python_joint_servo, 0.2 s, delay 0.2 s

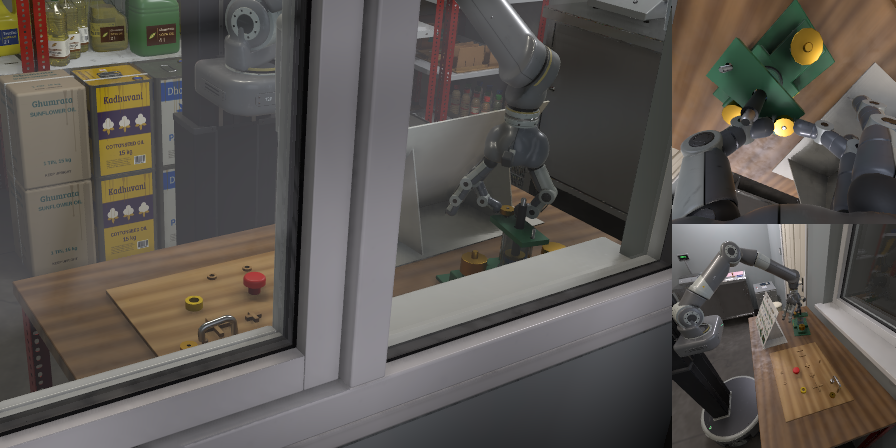R joints -33 50 -26 77 5 68 130, 691 185 954, 0 0 -100, -84 -55 0, 23, tips 0 -24 158, 30 97 175, 0 22 160, -30 102 174. Torso joints 802. Base. Camera 1800 -945 1641, -75 51 -43, 54 84 6
arm.servo_j([-0.568, 0.878, -0.459, 1.345, 0.087, 1.193, 2.265])
arm.gripper.move(0.023)
arm.move_thumb(0.000, -0.024, 0.158)
arm.move_index(0.030, 0.097, 0.175)
arm.move_middle(0.000, 0.022, 0.160)
arm.move_ring(-0.030, 0.102, 0.174)
torso.move(0.802)
base.move(0.000, 0.000, 0.000)

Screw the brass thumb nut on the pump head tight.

arm.servo_j([-0.519, 0.863, -0.375, 1.344, 0.016, 1.174, 1.966])
arm.gripper.move(0.028)
arm.move_thumb(0.000, -0.027, 0.158)
arm.move_index(0.030, 0.103, 0.173)
arm.move_middle(0.000, 0.024, 0.160)
arm.move_ring(-0.030, 0.105, 0.172)
